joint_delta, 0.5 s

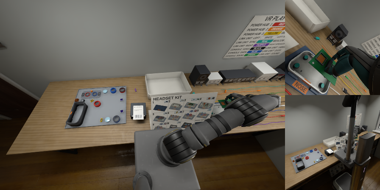R joints 72 56 -3 59 44 62 -95, 317 -496 927, 0 0 -100, 100 1 0, 14, tips 13 21 105, 13 58 105, 6 38 52. Torso joints 576. Base. Head -5 55. Camera 11 151 1537, 57 -5 -82, -9 -100 0

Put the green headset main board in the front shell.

R511590517490521436439486t501517495i502483495m500500500 B500500500
